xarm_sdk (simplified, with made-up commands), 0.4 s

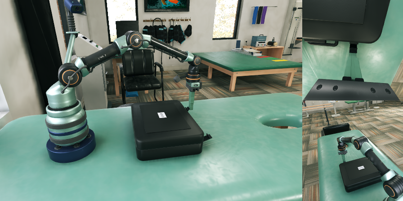R 544 137 63, -1 0 -100, 3 100 0, 0. Camera 211 -653 451, 15 91 -38, 98 -17 -2
arm.set_servo_cartesian([544.2, 136.6, 63.2, -179.9, -0.4, 178.1])
arm.set_gripper_position(0)

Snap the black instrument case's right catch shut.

arm.set_servo_cartesian([521.9, 137.4, 73.0, -179.8, -0.7, 178.1])
